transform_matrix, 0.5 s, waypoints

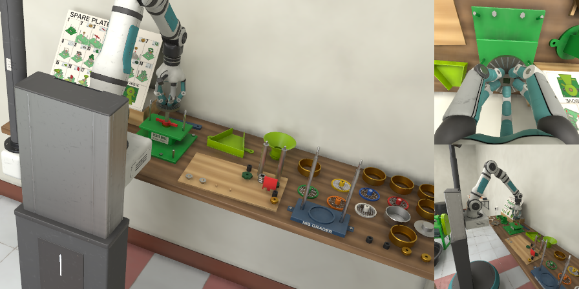R 539 5 168, 0 -1 -100, 79 61 0, 24, tips 0 -20 146, 19 -6 146, 12 16 146, -12 16 146, -19 -6 146. Base. Camera -1106 -655 1119, 82 22 -53, 34 -93 13
matrix: -0.614 0.790 0.000 0.539 0.790 0.614 -0.006 0.005 -0.005 -0.004 -1.000 0.168; gripper: 0.024; thumb: 0.000 -0.020 0.146; index: 0.019 -0.006 0.146; middle: 0.012 0.016 0.146; ring: -0.012 0.016 0.146; little: -0.019 -0.006 0.146
base: 0.000 0.000 0.000

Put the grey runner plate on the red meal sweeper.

matrix: -0.627 0.779 -0.004 0.538 0.779 0.627 0.005 0.004 0.007 0.000 -1.000 0.154; gripper: 0.009; thumb: 0.000 -0.004 0.138; index: -0.003 0.001 0.133; middle: -0.002 -0.002 0.133; ring: 0.002 -0.002 0.133; little: 0.002 -0.001 0.133
